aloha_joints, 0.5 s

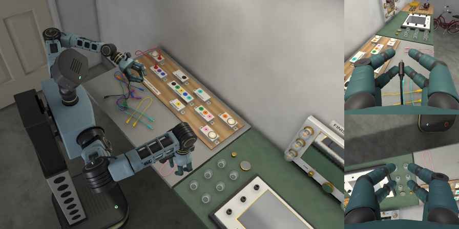R joints 24 133 -11 101 -48 98 90, 322 -458 390, 0 0 -100, 0 100 0, 20, tips 19 -18 131, 19 18 131, -19 18 131, -19 -18 131. L joints 80 87 -80 134 124 -26 53, 440 125 293, 44 -83 -35, -88 -47 0, 22, tips 19 19 131, 19 -19 131, -19 -12 130, -19 11 129. Torso joints 683. Base. Camera -66 -939 1500, 35 51 -79, 87 -48 7
[1.402, 1.521, -1.398, 2.336, 2.169, -0.450, 0.919, 0.20, 0.019, 0.019, 0.131, 0.019, -0.019, 0.131, -0.019, -0.012, 0.130, -0.019, 0.011, 0.129, 0.412, 2.325, -0.197, 1.764, -0.832, 1.708, 1.579, 0.18, 0.019, -0.018, 0.131, 0.019, 0.018, 0.131, -0.019, 0.018, 0.131, -0.019, -0.018, 0.131, 0.683, 0.000, 0.000, 0.000]

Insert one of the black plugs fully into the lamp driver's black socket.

[1.778, 1.294, -1.288, 2.065, 2.316, -0.917, 1.107, 0.20, 0.019, 0.018, 0.131, 0.019, -0.019, 0.131, -0.019, 0.004, 0.122, -0.019, -0.004, 0.122, 0.412, 2.325, -0.197, 1.764, -0.832, 1.708, 1.579, 0.18, 0.019, -0.018, 0.131, 0.019, 0.019, 0.131, -0.019, 0.019, 0.131, -0.019, -0.019, 0.131, 0.683, 0.000, 0.000, 0.001]
